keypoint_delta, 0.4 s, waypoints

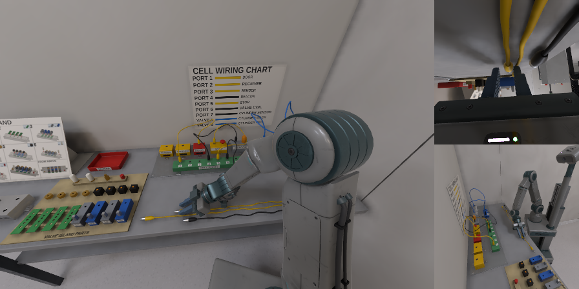R -139 557 307, -81 58 -9, 12 0 -99, 23. Base. Head 14 37. Camera 579, 0 61 79, 100 0 0

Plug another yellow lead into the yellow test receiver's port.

R500506505 B500500500 E500500
